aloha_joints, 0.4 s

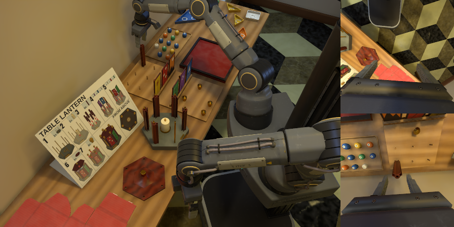R joints 51 46 8 47 -20 68 -5, 456 -676 974, 8 -7 -99, 61 79 0, 52. L joints -10 15 -2 96 -20 73 15, 435 221 1124, 0 0 -100, 0 100 0, 110. Torso joints 575. Base. Camera 556 573 1987, -12 -60 -79, -98 20 0
[-0.176, 0.257, -0.030, 1.679, -0.354, 1.277, 0.262, 1.00, 0.883, 0.799, 0.139, 0.814, -0.346, 1.182, -0.092, 0.47, 0.575, 0.000, 0.000, 0.000]

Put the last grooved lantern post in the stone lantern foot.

[-0.176, 0.257, -0.031, 1.679, -0.354, 1.277, 0.262, 1.00, 0.897, 0.853, 0.129, 0.845, -0.347, 1.096, -0.087, 0.47, 0.575, 0.000, 0.000, 0.001]
